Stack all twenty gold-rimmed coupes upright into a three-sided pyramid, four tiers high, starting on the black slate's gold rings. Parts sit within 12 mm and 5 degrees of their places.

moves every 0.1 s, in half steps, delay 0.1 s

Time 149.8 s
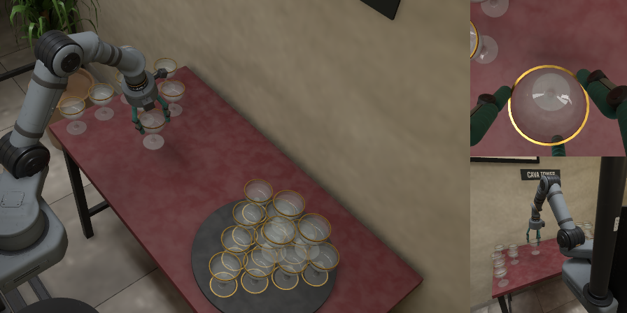C548 R457802554514597522599487493089e410701504

R586478431500506500500
R586478431
R586478431500504500500
R586476431500506500500
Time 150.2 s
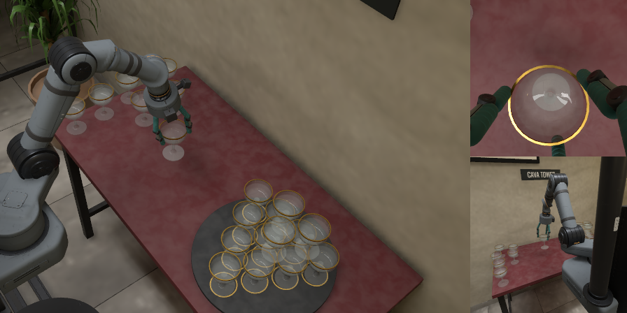C548 R477797537515597521599488489089e422699494

R586478431500506498500
R586478431500504498500
R586478431498504500500
R586478431498506500500
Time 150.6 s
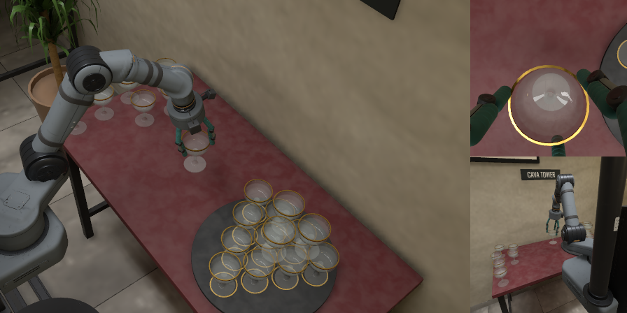C548 R496792522515597520598487486089e434700487

R588478431500506498500
R586476431502506498500
R586478431
R588480433500504500500
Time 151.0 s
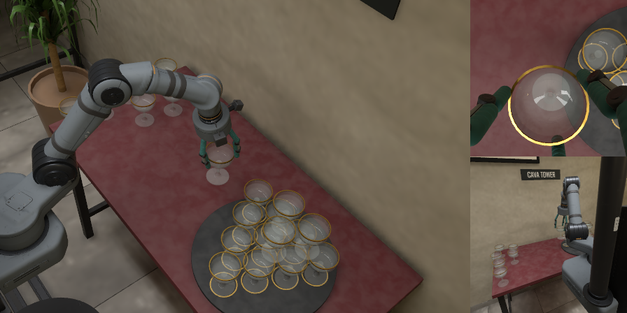C548 R514787507516597520598487482089e447702479

R590484435500506500500
R590488439
R586496449
R581506463502502496500
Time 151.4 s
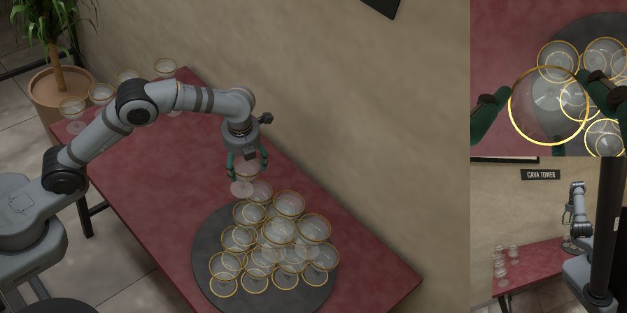C548 R530785494516597519597488480089e459708472

R563512482
R542514494
R520508501500500498500
hold
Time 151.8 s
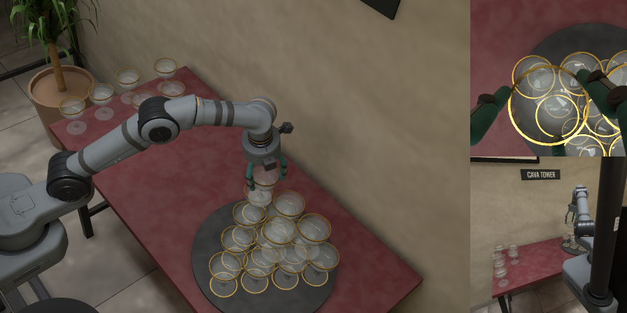C548 R543788491517597519597487479089e472717468

hold
hold
R504508494
R508520488502500500500
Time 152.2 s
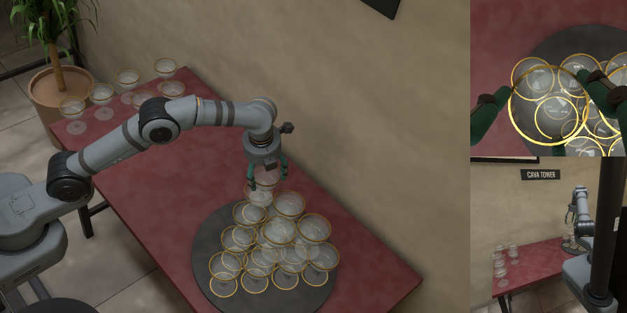C548 R543788491517597519597487479089e472717468

R506522488
R504518490502500500500
R500512496
R500508500
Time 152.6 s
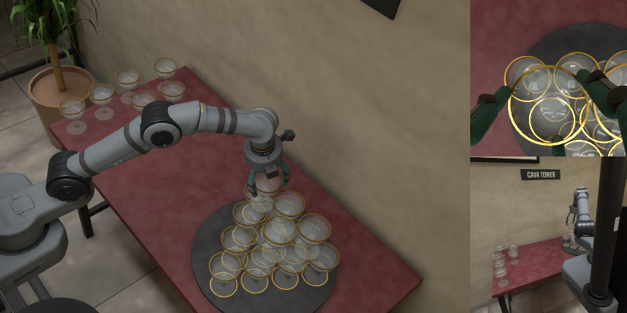C548 R544792488517596521597487479089e473718466

R500504502
hold
hold
R500500500500500500510
hold
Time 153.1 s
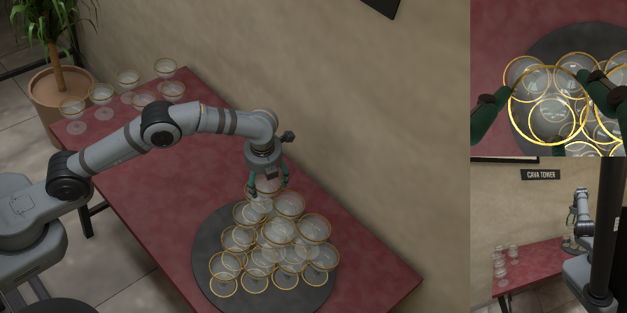C548 R544793488517596520597487479089e473718467

hold
hold
hold
hold
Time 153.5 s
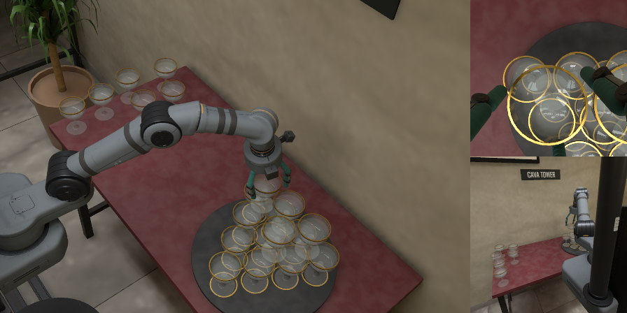C548 R544793488517596520597487479099e473718467

R498488496
R494464492
R478442493
R456432502
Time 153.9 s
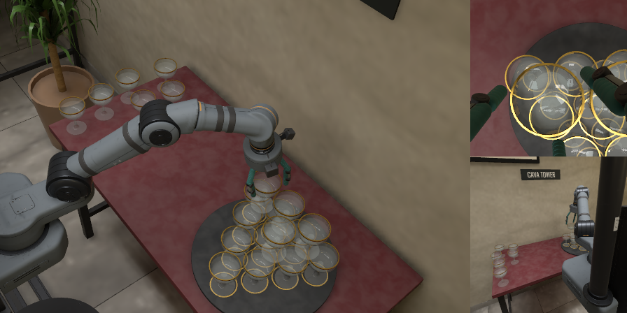C548 R542786487518596520597487479099e470715466

R431444521500498500500
R411470541498496502500
R402496556498492502500
R402514560498490502500
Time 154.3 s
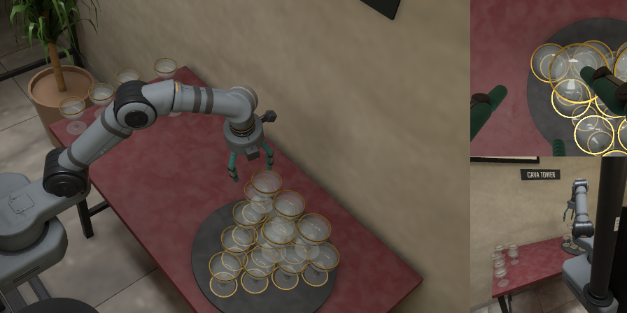C548 R525779495517596521597486482099e454704471

R402520560498490502500
R404522560496490504500e427480541
R404522560496490504500e431484539
R404522560498488502500e433484532
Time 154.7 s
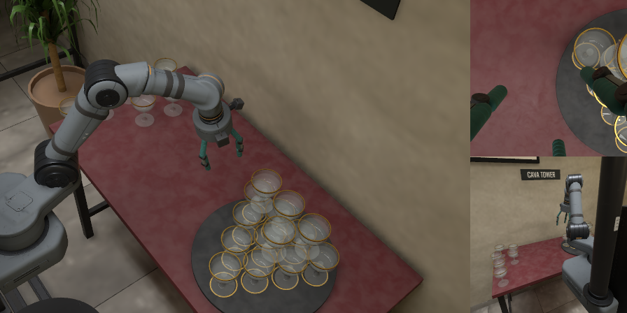C548 R504783508515597521599487489099e438698479

R404520558498488502500
R404520558496490502500
R404522562496490502500
R404522562498490502500
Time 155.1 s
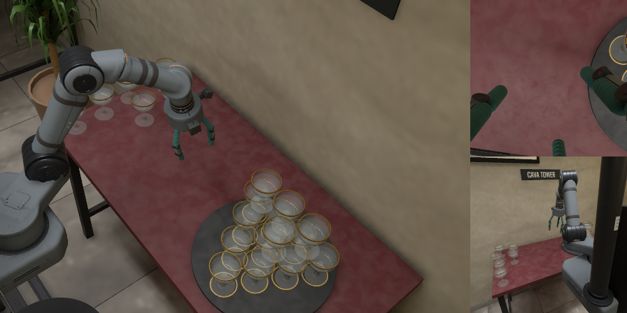C548 R484788521513597520599488497099e424695485

R404520560498488502500
R404520558498488502500
R404522560498490502500
R406522559498490502500
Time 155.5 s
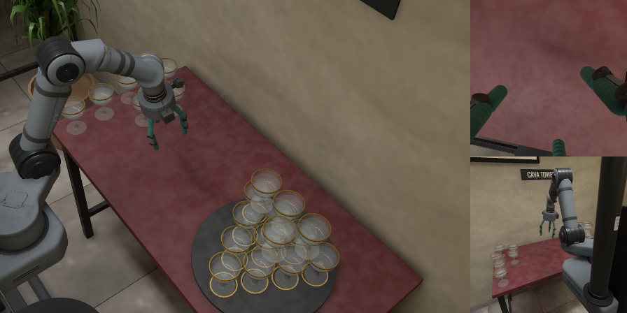C548 R463793534510597520599489505099e412694491

R406520559498488502500
R404520560498488500500
R404520560500490500500
R404522560500490502500
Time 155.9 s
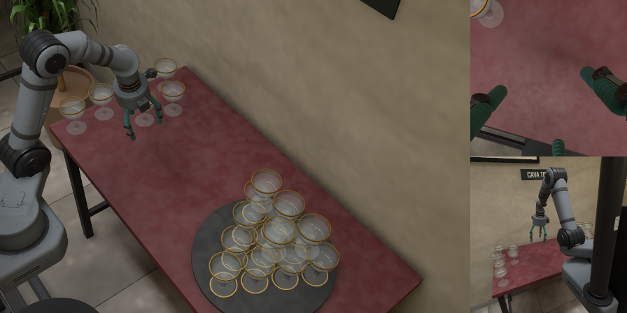C548 R446797546509598519599489512099e405695495

R404522560498488502500
R404520560498488500500
R404520560500490500500
R404520560500490502500
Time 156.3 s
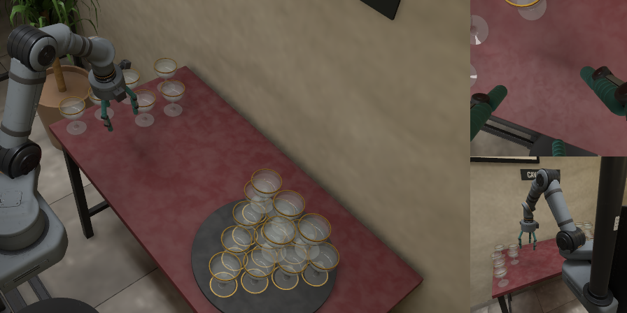C548 R422802561506598518597490521099e393697505

R406522559500488502500
R406522559500488500500
R404522560500490500500
R404520558500492500500
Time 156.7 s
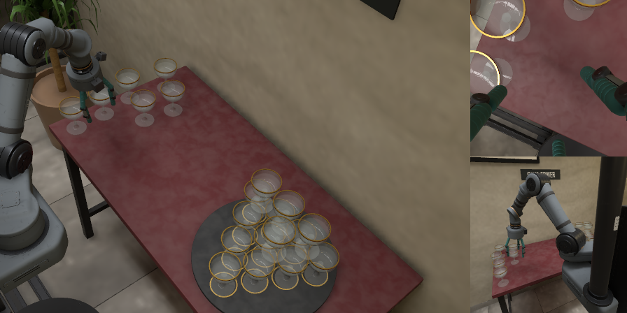C548 R405806572505598517596491528099e386701512

R410520555500494500500
R418518551
R432516543502498502500
R449512532
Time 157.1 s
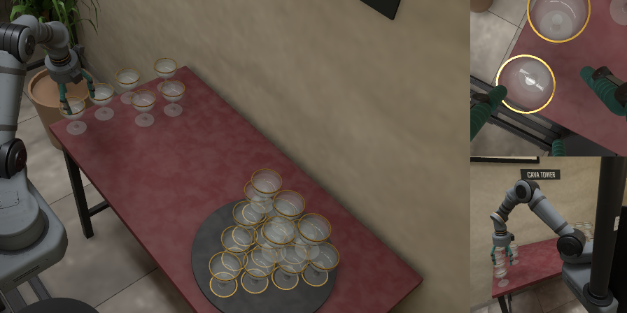C548 R386810584504599516594491531099e377707521

R471506519
R488500508
hold
hold
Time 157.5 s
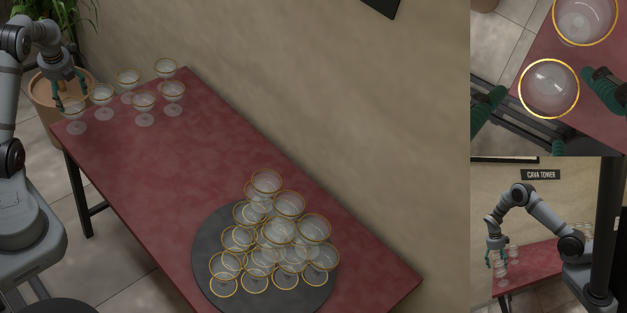C548 R381811587504598517594491532099e373710524

hold
hold
R502526504500500500503
R502550506
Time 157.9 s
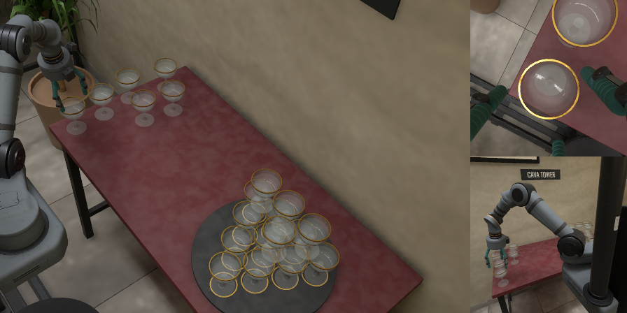C548 R381813588503598517594491532101e373711525

R502556508
R502548508
R502534506
R502522504
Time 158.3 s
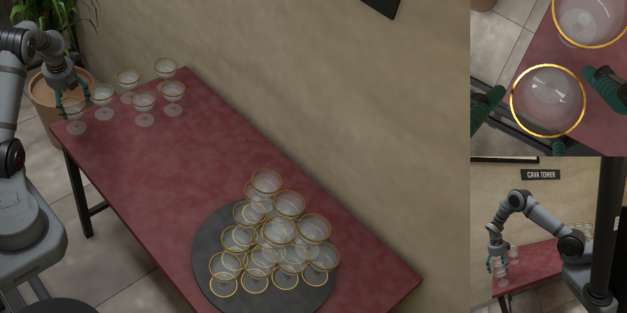C548 R381824589503598517594491532102e374717529

R500510502
hold
hold
R500500500
